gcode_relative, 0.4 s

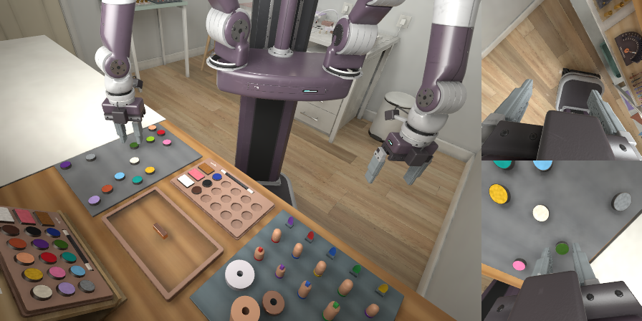R 263 -459 785, -1 0 -100, 0 -100 0, 35. L 429 237 825, 0 0 -100, 0 -100 0, 94. Base. Camera 901 -189 1265, -76 7 -65, 2 100 8

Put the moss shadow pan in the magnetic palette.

T1 G91 G1 X0.6 Y0.4 Z-15.1
T2 G91 G1 X0.2 Y-0.4 Z0.0
